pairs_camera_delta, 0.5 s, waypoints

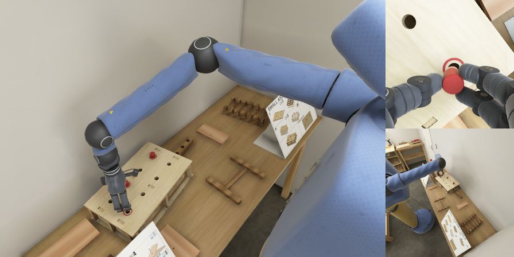R -270 287 1063, 7 78 63, 21 60 -77, 15, tips 0 -19 176, 15 20 178, -15 18 177. Base. Camera 1083, -5 -74 -67

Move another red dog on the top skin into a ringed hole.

position x=+1 y=+8 z=-1 rotation rx=+2.0 ry=-0.7 rz=+0.6 grip=-15 thumb thumb_x=+0 thumb_y=+6 thumb_z=-2 index index_x=+0 index_y=-8 index_z=-3 middle middle_x=+0 middle_y=-4 middle_z=-1
